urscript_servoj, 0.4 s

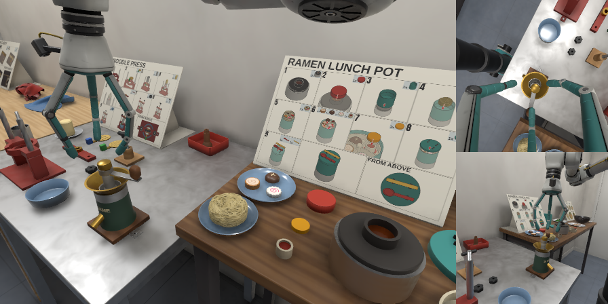R joints 73 28 -94 138 74 -86 111, 310 40 208, -8 10 -99, 100 -2 -9, 75, tips 0 -45 200, 38 22 199, -38 22 200. Torso joints 486. Camera 85 -437 441, 72 51 -47, 58 -81 0
servoj([1.2758, 0.4905, -1.6327, 2.4035, 1.2892, -1.5067, 1.9341])
rq_move(145)
set_thumb([0.000, -0.045, 0.200])
set_index([0.038, 0.022, 0.199])
set_middle([-0.038, 0.022, 0.200])
set_torso([0.486])

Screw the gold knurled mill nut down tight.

servoj([1.2740, 0.6376, -1.5147, 2.4297, 1.4828, -1.3792, 1.5761])
rq_move(86)
set_thumb([0.000, -0.064, 0.199])
set_index([0.056, 0.033, 0.199])
set_middle([-0.056, 0.032, 0.200])
